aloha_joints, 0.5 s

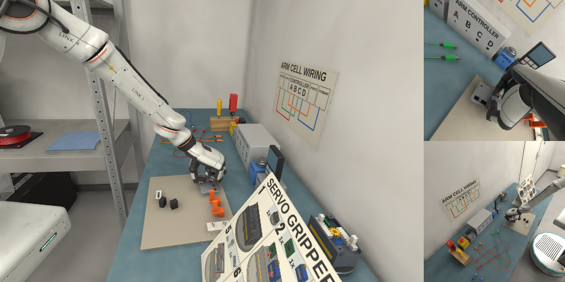R joints -50 35 105 -74 25 89, 524 460 20, 0 -1 -100, 97 26 0, 3, tips 25 48 154, 26 82 156, 9 62 95, -14 58 85, -30 57 77. Torso joints 573. Base. Camera 581 -190 518, -7 90 -44, 100 9 4
[-0.871, 0.609, 1.833, -1.298, 0.441, 1.553, 0.02, 0.025, 0.048, 0.154, 0.026, 0.082, 0.156, 0.009, 0.062, 0.095, -0.014, 0.058, 0.085, -0.030, 0.057, 0.077, 0.573, 0.000, 0.000, 0.000]

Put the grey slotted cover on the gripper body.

[-0.821, 0.485, 1.833, -1.046, 0.477, 1.221, 0.00, 0.025, 0.054, 0.152, 0.026, 0.076, 0.154, 0.009, 0.063, 0.090, -0.015, 0.061, 0.080, -0.030, 0.059, 0.073, 0.573, 0.000, 0.000, 0.000]
